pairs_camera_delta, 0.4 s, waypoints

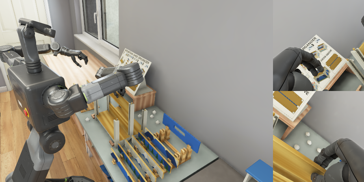R -121 33 1291, 1 86 50, 85 -27 46, 4, tips 15 38 123, 23 56 125, 6 57 125, -10 43 56, -21 38 54. L -403 -203 1429, 47 76 45, -88 43 19, 36, tips 15 -21 124, 24 -72 126, 6 -72 125, -10 -40 66, -21 -39 60. Base. Camera 1719, 4 -87 -49

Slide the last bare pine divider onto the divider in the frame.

R: position x=-3 y=+50 z=+28 rotation rx=+0.1 ry=+0.1 rz=+0.0 grip=-4 thumb thumb_x=+2 thumb_y=+16 thumb_z=-7 index index_x=-2 index_y=-10 index_z=-4 middle middle_x=+0 middle_y=-7 middle_z=-3 ring ring_x=+0 ring_y=+0 ring_z=-1 little little_x=+1 little_y=+0 little_z=+0 | L: position x=+0 y=+0 z=+0 grip=+1 thumb thumb_x=+0 thumb_y=+0 thumb_z=+0 index index_x=+0 index_y=+0 index_z=+0 middle middle_x=+0 middle_y=+0 middle_z=+0 ring ring_x=+0 ring_y=+0 ring_z=+0 little little_x=+0 little_y=+0 little_z=+0 | base forward=+0 left=+0 turn_left=+0.0
